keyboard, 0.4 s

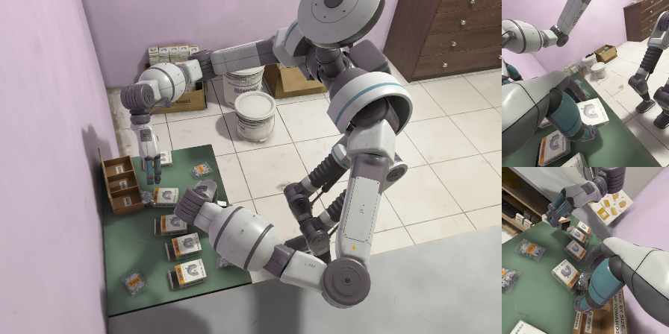R -305 1108 981, -8 100 -1, 26 1 -96, 86, tips 21 5 154, 30 111 155, 6 111 154. L -91 1147 844, 12 98 13, 9 12 -99, 62, tips 22 -16 153, 30 -98 155, 6 -99 155. Base. Camera 2036, 2 74 67, 100 -3 0

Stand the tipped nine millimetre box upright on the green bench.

L> a3 f5 k2 q6 l15 x15
